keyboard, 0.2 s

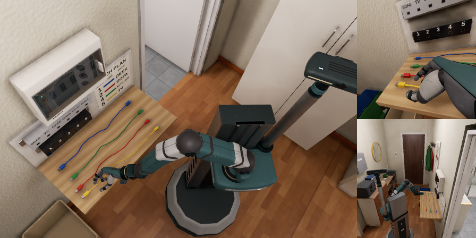R -244 1328 347, -56 59 -58, -72 0 70, 19, tips 15 23 124, 16 71 125, 6 43 74. Base. Camera 1373, 9 87 48, 99 -11 0

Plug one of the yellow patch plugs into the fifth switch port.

> a20 f8 s9 x1 thumb 0 2 0 index 0 -1 0
